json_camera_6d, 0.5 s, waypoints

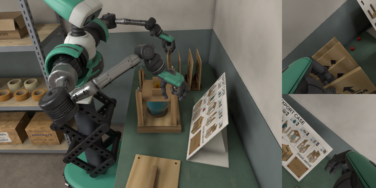R 126 8 892, 5 82 57, 100 -1 -9, 41, tips 15 19 124, 24 74 125, 6 74 126, -10 41 66, -21 40 59. L 185 -275 1511, 13 81 57, -98 4 17, 1, tips 15 -36 124, 25 -52 125, 6 -53 125, -9 -40 60, -21 -39 54. Base. Camera 899, -6 -82 -57
{"right": {"position": [0.126, 0.008, 0.892], "rotation": [0.068, -0.568, 0.820, 0.996, -0.007, -0.086], "gripper": 0.041, "thumb": [0.015, 0.019, 0.124], "index": [0.024, 0.074, 0.125], "middle": [0.006, 0.074, 0.126], "ring": [-0.010, 0.041, 0.066], "little": [-0.021, 0.040, 0.059]}, "left": {"position": [0.185, -0.275, 1.511], "rotation": [-0.120, 0.580, -0.806, -0.984, 0.037, 0.173], "gripper": 0.001, "thumb": [0.015, -0.036, 0.124], "index": [0.025, -0.052, 0.125], "middle": [0.006, -0.053, 0.125], "ring": [-0.009, -0.040, 0.060], "little": [-0.021, -0.039, 0.054]}, "base": [0.000, 0.000, 0.000]}

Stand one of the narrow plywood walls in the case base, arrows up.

{"right": {"position": [0.126, 0.009, 0.892], "rotation": [0.069, -0.576, 0.814, 0.996, -0.004, -0.087], "gripper": 0.041, "thumb": [0.014, 0.018, 0.124], "index": [0.024, 0.074, 0.125], "middle": [0.006, 0.075, 0.126], "ring": [-0.010, 0.041, 0.065], "little": [-0.021, 0.040, 0.059]}, "left": {"position": [0.154, -0.301, 1.392], "rotation": [-0.413, 0.582, -0.700, -0.893, -0.109, 0.436], "gripper": 0.000, "thumb": [0.017, -0.051, 0.120], "index": [0.022, -0.045, 0.123], "middle": [0.006, -0.049, 0.122], "ring": [-0.010, -0.041, 0.057], "little": [-0.021, -0.041, 0.052]}, "base": [0.000, 0.000, 0.000]}
